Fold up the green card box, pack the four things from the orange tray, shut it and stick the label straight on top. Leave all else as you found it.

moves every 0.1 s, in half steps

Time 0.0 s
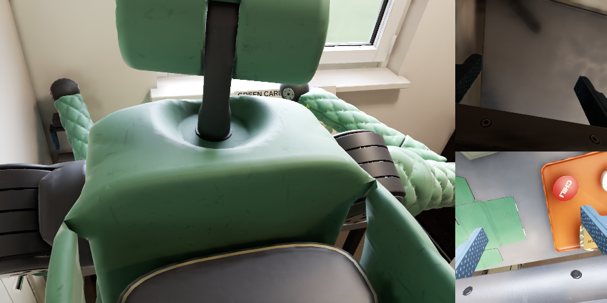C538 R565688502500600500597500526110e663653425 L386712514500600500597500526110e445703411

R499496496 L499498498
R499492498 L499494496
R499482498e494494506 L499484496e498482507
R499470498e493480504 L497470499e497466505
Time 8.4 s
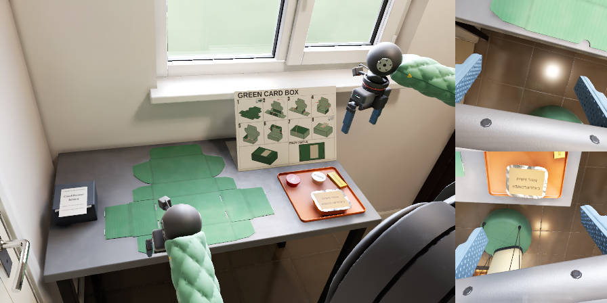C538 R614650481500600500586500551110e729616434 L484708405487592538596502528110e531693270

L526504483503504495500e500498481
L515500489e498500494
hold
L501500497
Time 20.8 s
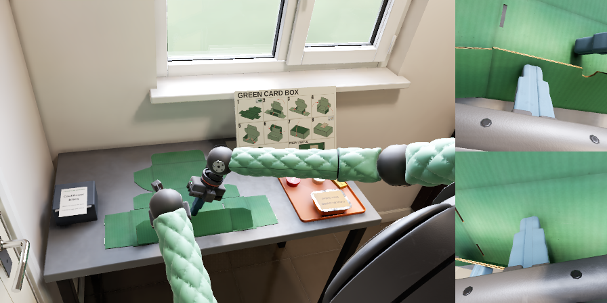C538 R494731459464592485589538523000e633651440 L479724443501586551596485523000e524691298

L499536509
L499528504
L503504495493500498500
L505476482491500499500
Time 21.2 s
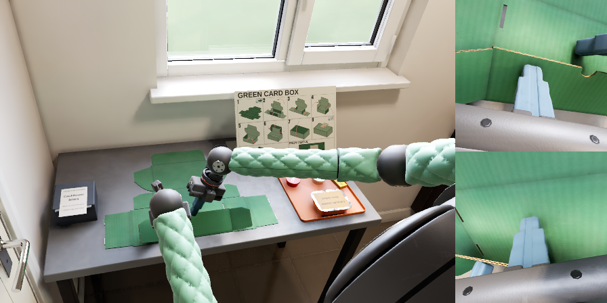C538 R494731459464592484589538523000e632652440 L479724443501587550596485524000e524691299

L503450455488500502500e495502491
L497436430485502505500e490502474
L488450407483502507500
L478476398482502510500
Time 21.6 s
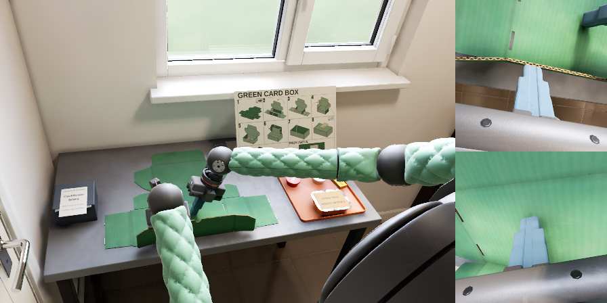C538 R494731459465592484589538523000e633652440 L478714427498592539597492524000e522692292

L463520415482502508500
L449558443482500508500
L450566467485500507500
L464552480490500503500
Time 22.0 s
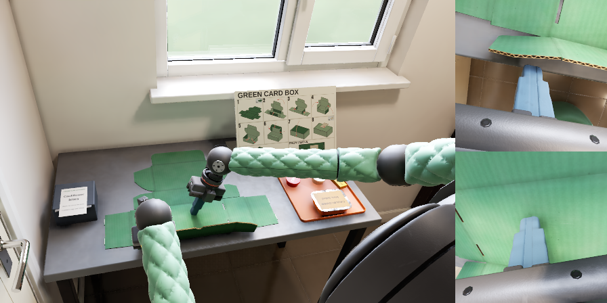C538 R494731459465592484589538523000e633652440 L469724416494595529597499524000e516691284

L482528489
hold
hold
hold
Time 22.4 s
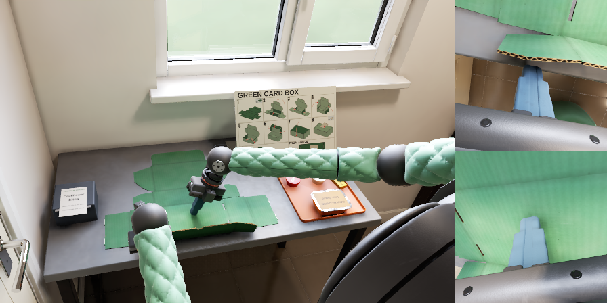C538 R494731459465592484589538523000e633652440 L467727415494596527597500524000e515691283

L483498512501498502500
L464498526
L459496538497498499500
L468494546495500497500
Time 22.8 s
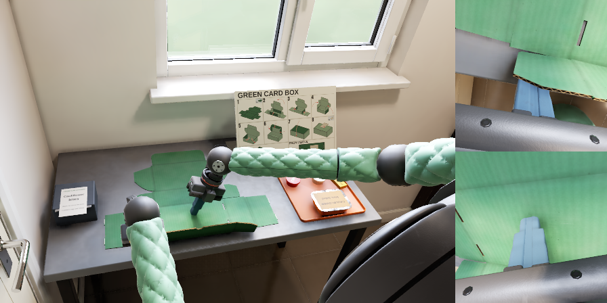C538 R494731459465592484589538523000e633652440 L460727421493596526597500526000e511690289

L482488556491500499500
L496484562489500497500
L515482562487500492500
L534480561488500487500
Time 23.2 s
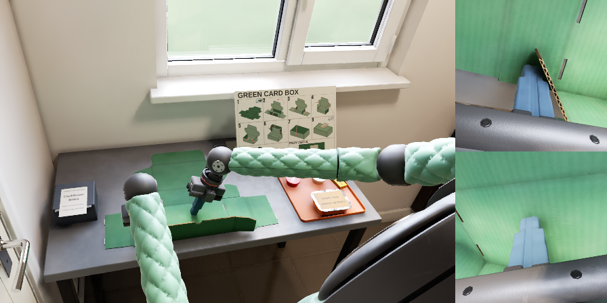C538 R494731459465592484590538523000e633652440 L460725435498598518597497525000e507687306

L550486547489500487500
L558492532489500487500e522490562
L560496517492502488500e528494544
L557500501494502489500e526500521
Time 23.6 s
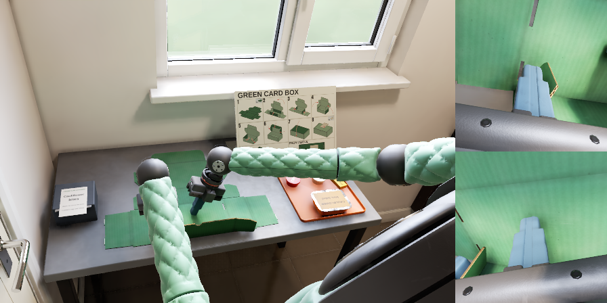C538 R494731459465592484589538523000e633652440 L471723441507599511596491525000e511685317

L549504489498500492500
L541506483500500494500
L530504482
L520502483
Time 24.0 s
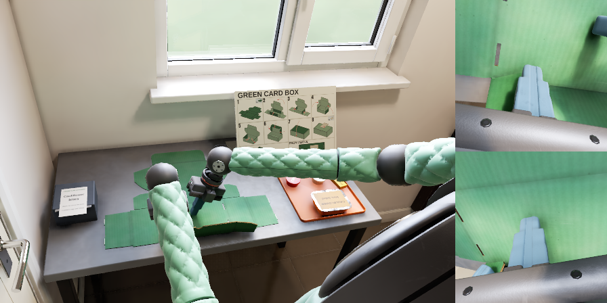C538 R494731459465592484589538523000e633652440 L480725438511599510596486525000e516687315

L512502490
R501514491499500498500 L503496495
L495474497
R502512493 L488450495501500502500
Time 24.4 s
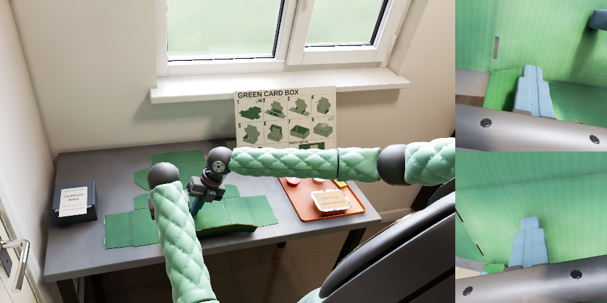C538 R494731459465592484589538523000e633652440 L480722437511599510596487525000e517687314

R504500499499500498500 L482426495
R507486510503500495500 L476414497501500502500
R514484539508502491500 L459432517501498504500
R520486565512502486500 L440456542504498505500
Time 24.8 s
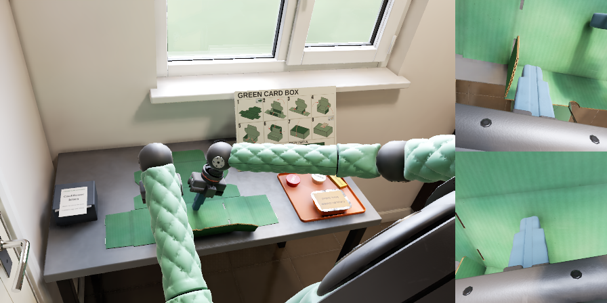C538 R496730465469594488591533524000e633650442 L473707440508599512596489526000e512685317

R523492574514502485500 L428486558506500505500
R520492571515502487500 L427506563506500505500
R517500553511502488500 L436522562504500505500
R510504532506502492500e471484507 L445532559
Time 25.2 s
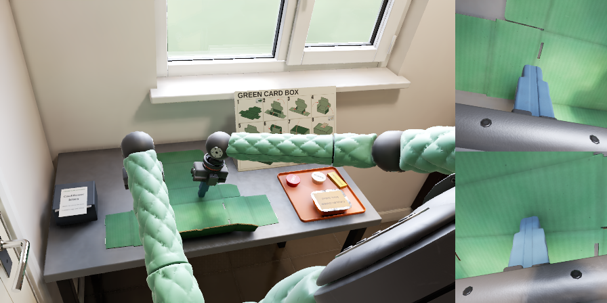C538 R499729478477597496594523525000e630645446 L460709452506599514596491525000e502679328

R506508513503500497500 L457546551
R503506503 L466554546500500500500
R501508497 L475552539498500501500
R499508498 L480540529
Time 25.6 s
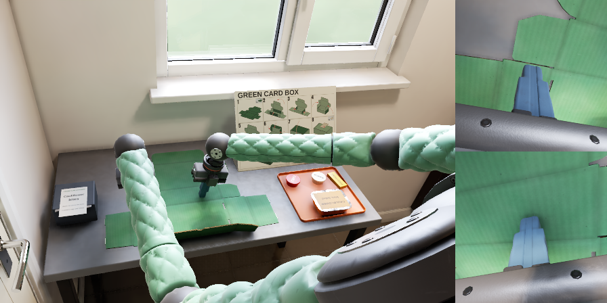C538 R500731480479598497594521525000e629644446 L451720463506599513596491525000e498673338

R499512498 L488524516
R499514498
R499516498 L500500500500500500500
hold
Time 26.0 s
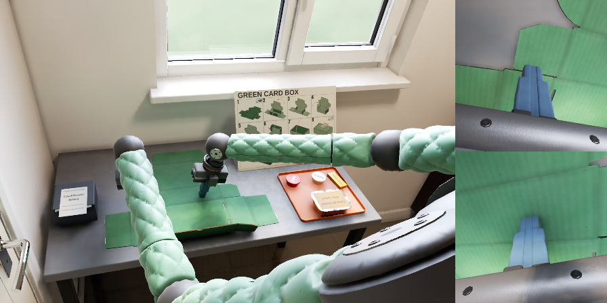C538 R500732480479598497594521525000e628644446 L450723465506599513596491525000e497671341

hold
hold
L502508499496500499540
L503516497493500498540
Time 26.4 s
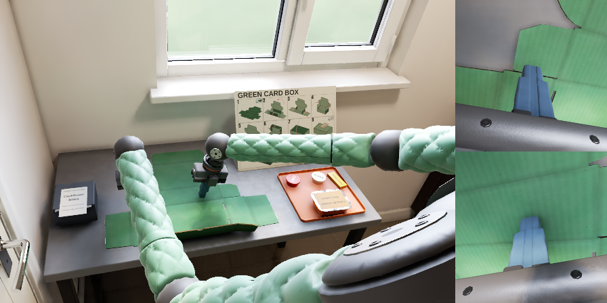C538 R500732480479598497594521525000e628644446 L450724465506599511596491525000e497670342

L503520497491502499540
L504520499491502499540
L504520499491500497530
L504518499491500497500
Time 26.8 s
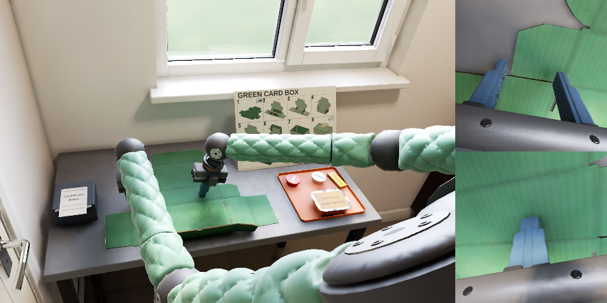C538 R500732480479598497594521525000e628644446 L451729465508600504596491525055e496668346

L502512499
L501508497
L501506497
L501504497
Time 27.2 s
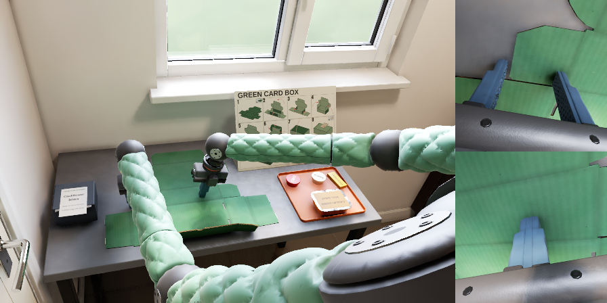C538 R500732480479598497594521525000e628644446 L451732465508600502596491525055e496667347

L504500501
L509498501
L513498502
L511496501
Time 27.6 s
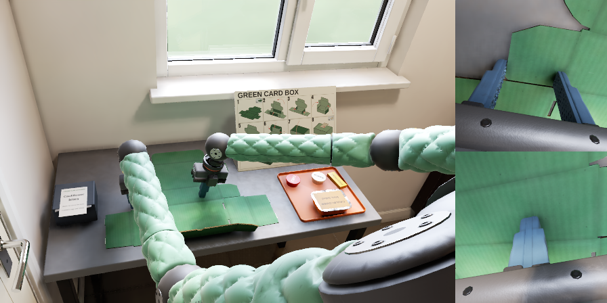C538 R500732480479598497594521525000e628644446 L452732466508600502596492525057e497667348

L510494499
L508490500
L508486500
L510482499
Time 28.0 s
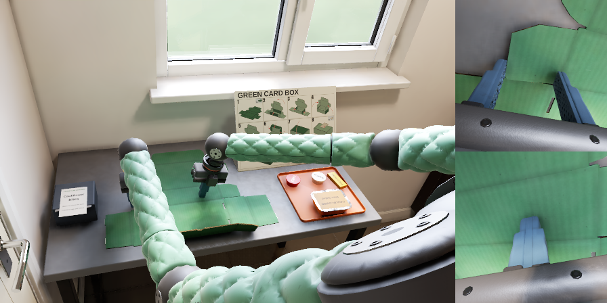C538 R500732480479598497595521525000e628644446 L452730466507600502596492525057e497667347

L513476500
L515472502
L522466504
L529460506
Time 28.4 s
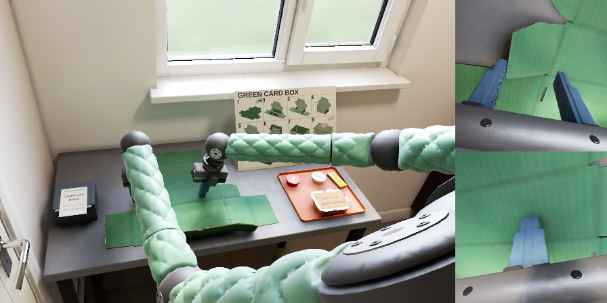C538 R500732480479598497594521525000e628644446 L454723466507600502596493525056e498668347

L540460508502502493500
L549462510503502489500
L559470513503500484500
L563482514505500482500
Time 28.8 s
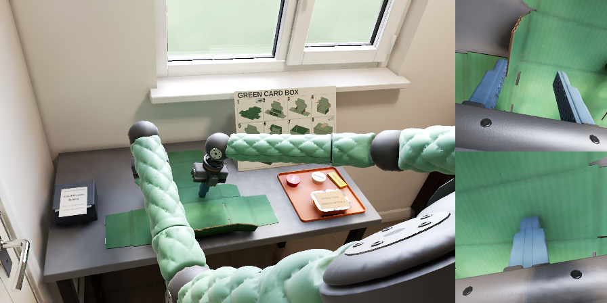C538 R500732480479598497594521525000e628644446 L465715469514599504596485525055e501669348

L566498515506500479500
L561512514506500479500
L554526512505500477500
L543536510505500477500
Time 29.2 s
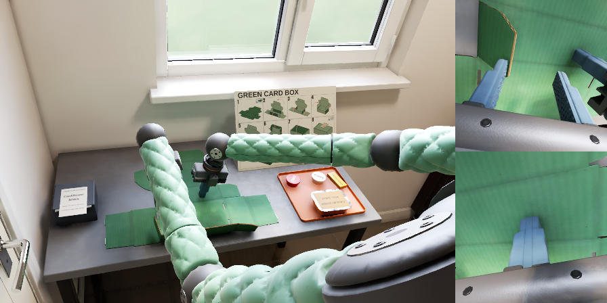C538 R500732480479598497594521525000e628644446 L477718472528596508592471524055e508670350

L532536507506502479500
L522530504505502484500
L512524498505500488500
L506516498503498491500
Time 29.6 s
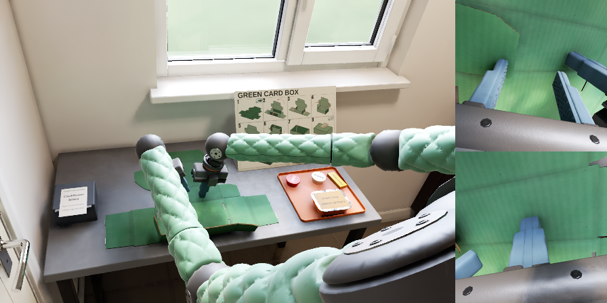C538 R500732480479598497594521525000e628644446 L481724473539591511589460522055e511670351

L499494496501498497500
L492470496502498508500
L488452495504498513500
L487446493504498513500e500498500
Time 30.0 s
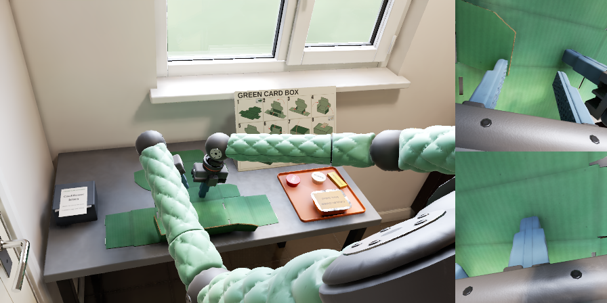C538 R500732480479598497594521525000e628644446 L480719473535593513590463523055e511671349

L488448495504498511500e499496504
L491460497503498510500
L492478496
L497490497
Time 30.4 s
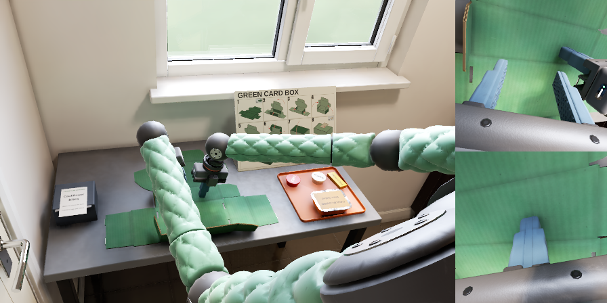C538 R500732480479598497594521525000e628644446 L478711472528595515592469524055e512672348

L499496498500500500500
hold
hold
hold
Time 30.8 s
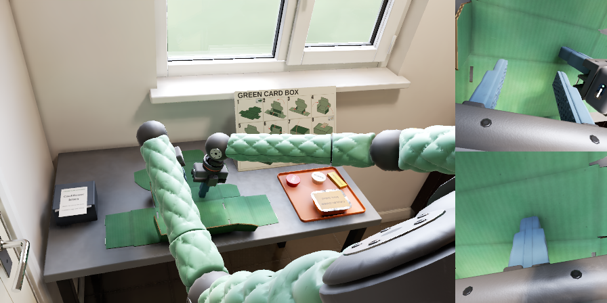C538 R500732480479598497594521525000e628644446 L478711472528595515592469524055e512672348

hold
R508490498 L499498498500500500460
R515462493 L499502498500500500460
R529436485504502501500 L498518501497500505460
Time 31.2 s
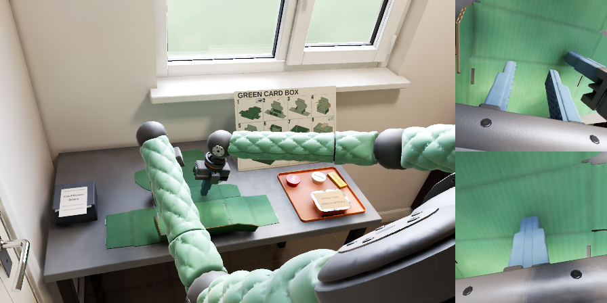C538 R502727480479598498594521525000e631643447 L477712473528595515592470524026e512672348

R543422470508502500500 L498538501495502510464
R561430454512502498500e567482519 L497554503493502513500
R569442440513502496500 L495564504493500513500
R570452436513502496500 L497560503496500508500
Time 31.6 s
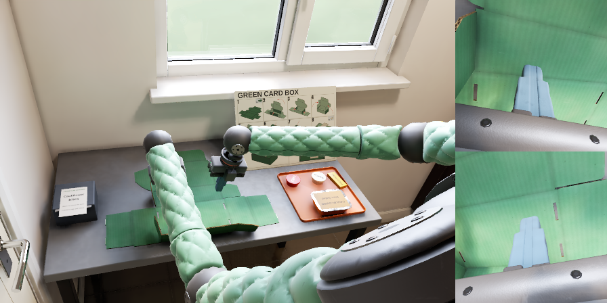C538 R513714472480598506595518525000e648640451 L477723474520597510594478524000e511671349

R564460432513502496500 L496546501499500503500
R555472422515502493500 L497528499
R547482410513502489500e521506493 L499514498
R542490401513502489500e510508493 L499510498
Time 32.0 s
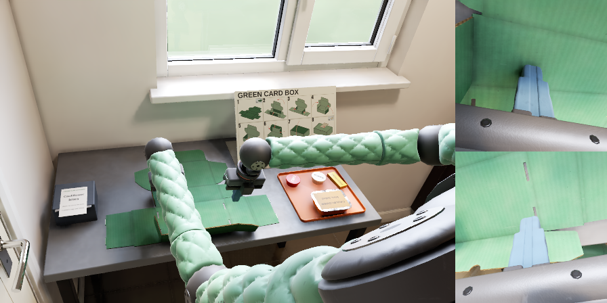C538 R527707453485597518596510525000e660640450 L477731474519598509595479524000e510670350

R534498401512500490500e500516487 L499508498
R535510403511500488500e497524482 L501508497
R532524416510502491500e494526481 L501510497
R527550445506502494500 L501510497
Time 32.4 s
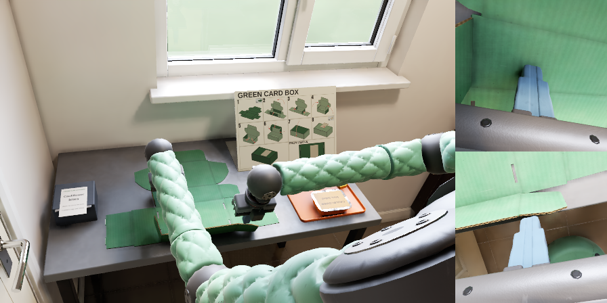C538 R534710436491596525597502525000e661644446 L477732474519598509595479524000e510670350

R521574479
R516578497
R516572503e503516484 L502510499
R516540516e506500498
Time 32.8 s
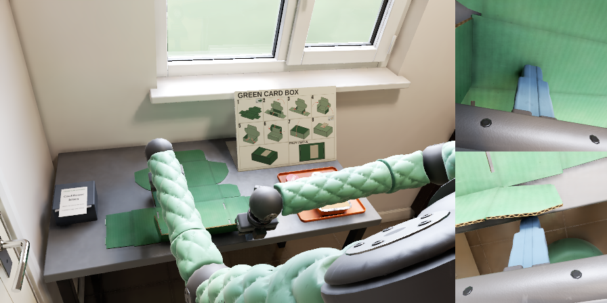C538 R538727434493596526597501525000e663649442 L477732474519598509595479524000e510670351

R518512530
R516500543
R505494551496500499500
R490484555491500497500
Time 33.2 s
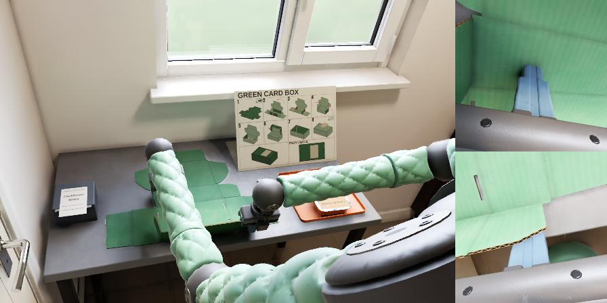C538 R541727444493597524597501525000e666647443 L477732475519598509595480525000e510670351

R474476556487500498500e470478524
R456474545484498501500e460482521
R442476535483498505500e452490515
R433482515483500507500e445500507
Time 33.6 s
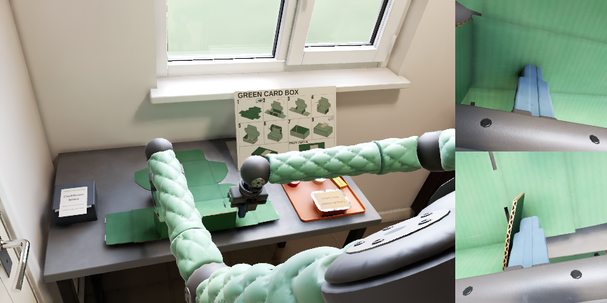C538 R531723453492599512597505525000e660643448 L477732475519598509595479525000e510670351

R432488498485500507500
R438496484487500506500
R447500473492500507500
R460506466496500508500
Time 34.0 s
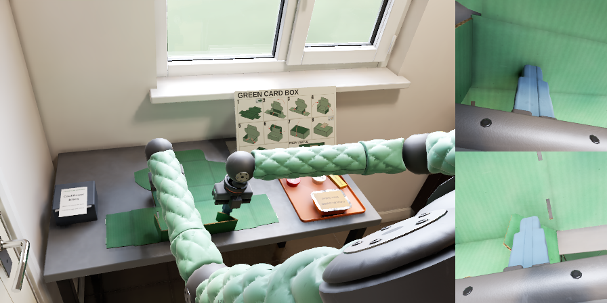C538 R518723450487599504596512525000e650646446 L477732475519598509595479525000e510670351

R471508467498500507500
R483508472
R488506476
R495502485
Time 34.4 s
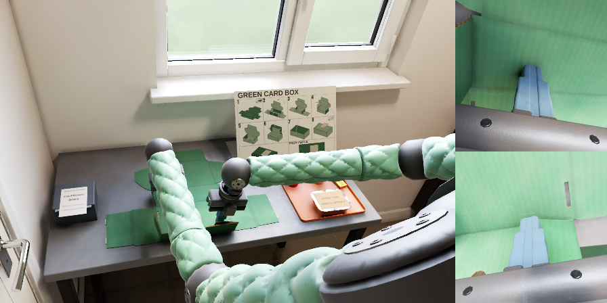C538 R515725444485599503596514525000e647649444 L477732475519598509595479524000e510670351

R500496492
R507474496e499488511
R513446494e508478518
R521422493501500497500e514472523
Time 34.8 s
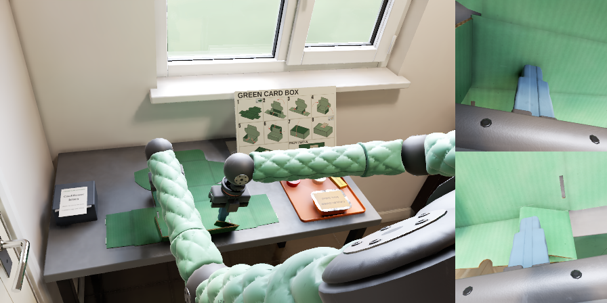C538 R517717444485599503596514525000e649646446 L477732475519598509595479524000e510670351

R525412500
R528436535503500497500
R531466572505500496500
R529492594508500498500
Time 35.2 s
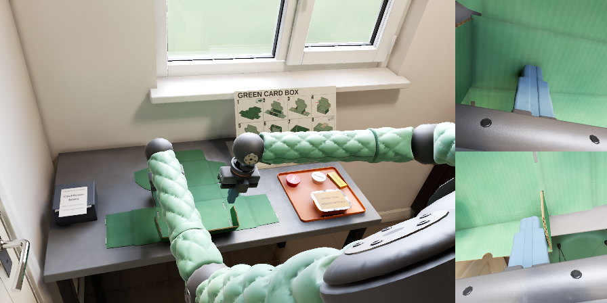C538 R523706454487599506596511525000e655640451 L477732475519598509595479524000e510670351

R525508599508500498500e510476518
R521524592506500498500e500482513
R516534585
R510546572
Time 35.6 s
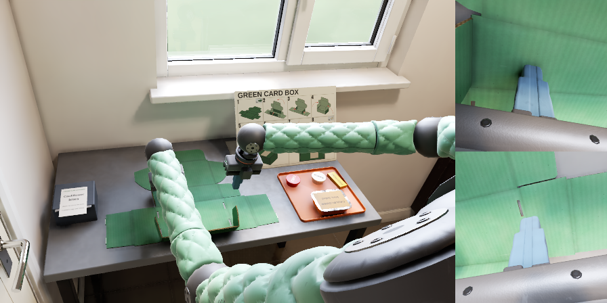C538 R527712474488599509596510525000e658636453 L477732475519598509595479524000e510670351

R506554559499500498500
R503552549497500499500
R502542539497500499500
R502522520
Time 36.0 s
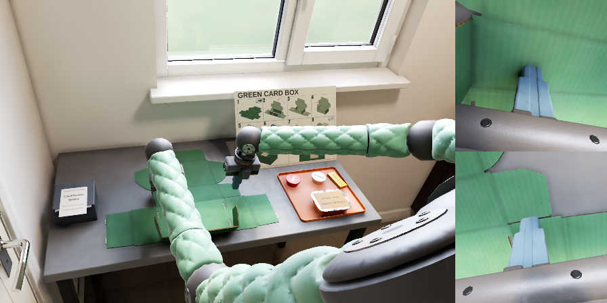C538 R528723485489599507596509525000e654638452 L477732475519598509595479524000e510670351

R499504504
hold
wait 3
R497498497
hold
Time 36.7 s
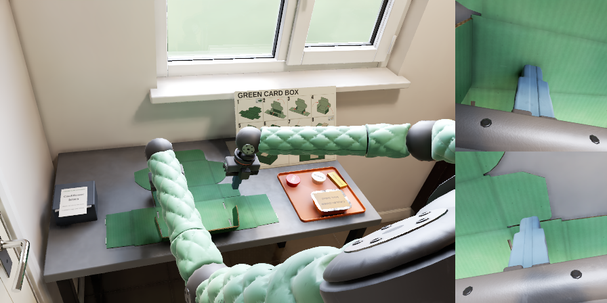C538 R528724485489599508596509525000e653638452 L477732475519598509595479524000e510670351

hold
hold
R499506498496500499540
R499516498493500498540
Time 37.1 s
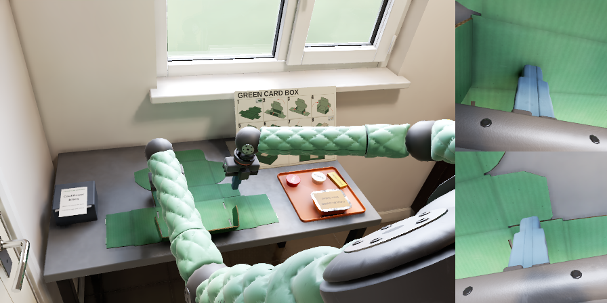C538 R528724485489599506596509525000e653638452 L477732475519598509595479524000e510670351

R499522498491498499540
R500520500491498499540e474504498
R502520499491500497523e472502498
R499518498493500498500
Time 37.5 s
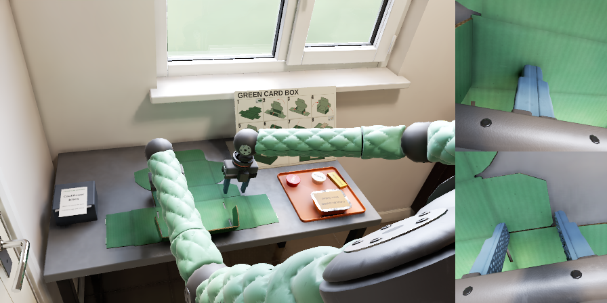C538 R528730485491600499596509525055e650639451 L477732475519598509595479524000e510670351

R499512496
R499506498
R499504498499500498500
R499506498
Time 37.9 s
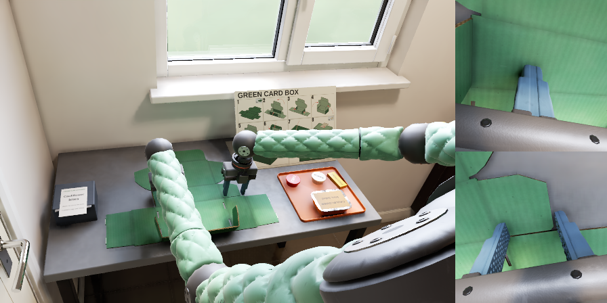C538 R528732485491600498596509525055e648640451 L477732475519598509595479524000e510670351

R495506497
R490504495
R486504494
R483502493
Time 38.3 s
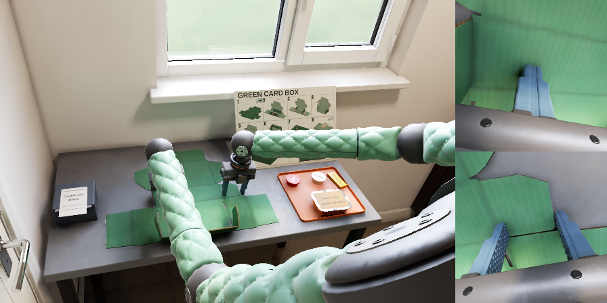C538 R527732485493600498597507525055e647640450 L477732475519598509595480524000e510670351

R486498494
R488494495
R488488495
R490480495
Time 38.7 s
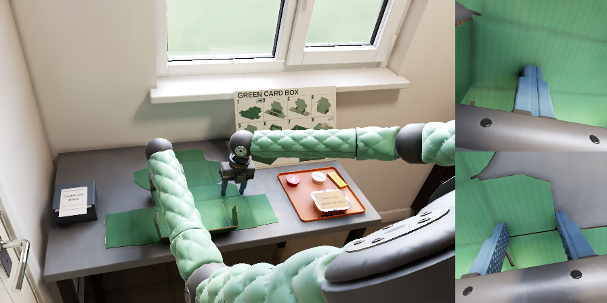C538 R526731485493600498597507525056e646640451 L476732475518598509595480524000e510670351

R487472493
R485466492
R478460490
R469456489
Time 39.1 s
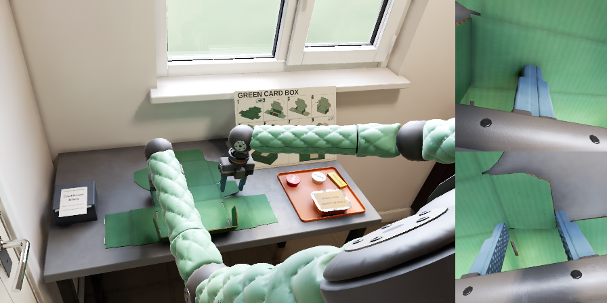C538 R525725485493600498597507525057e647638452 L476732475518598509595480524000e510670350

R458454486499498509500
R448460483498498513500e471496503
R440470481497500516500e466502498
R433482479496500520500e463512491
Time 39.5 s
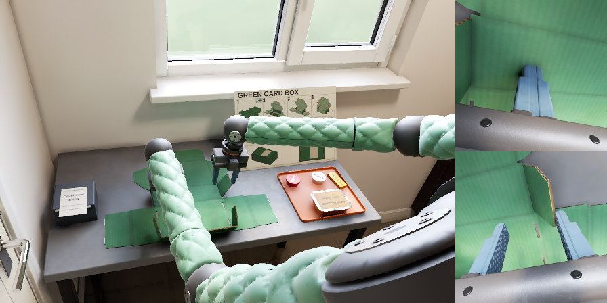C538 R516716482488599497596513525056e643636453 L476732475518598509595480524000e510670351

R433502479495498523500e465522484
R440518481495498523500e466526479
R448532483495500523500
R458540486493500523500
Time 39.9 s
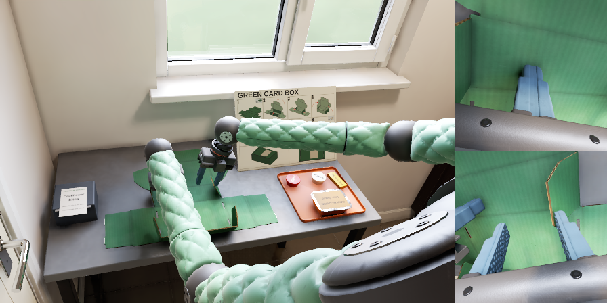C538 R503717479473596493593528525055e638640450 L476732475519598509595480524000e510670351

R467536489494500521500
R476528491495500518500
R489524491498500513500
R494516495499502511500
